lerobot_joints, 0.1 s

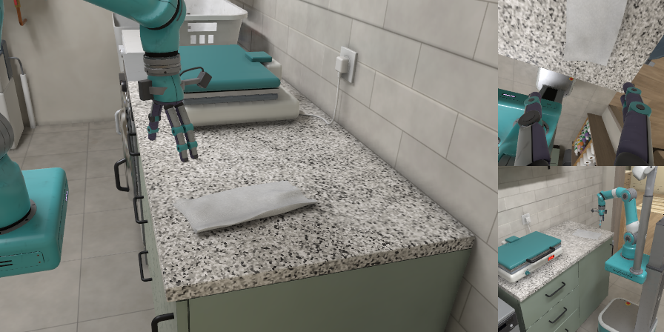R joints 14 8 102 -27 80 31, 388 -95 419, 3 -7 -100, 39 -92 7, 106, tips 0 -64 123, 10 63 123, -10 63 123. Torso joints 535. Camera 308 -814 747, 27 85 -46, 96 -28 4
{"j1.pos": 14.0, "j2.pos": 7.8, "j3.pos": 101.7, "j4.pos": -26.6, "j5.pos": 80.5, "j6.pos": 31.1, "grip.pos": 100, "thumb_x.pos": 0.0, "thumb_y.pos": -63.8, "thumb_z.pos": 122.7, "index_x.pos": 9.7, "index_y.pos": 62.9, "index_z.pos": 123.3, "middle_x.pos": -9.7, "middle_y.pos": 62.9, "middle_z.pos": 123.3, "t1.pos": 534.9}

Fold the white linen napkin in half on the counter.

{"done": true}
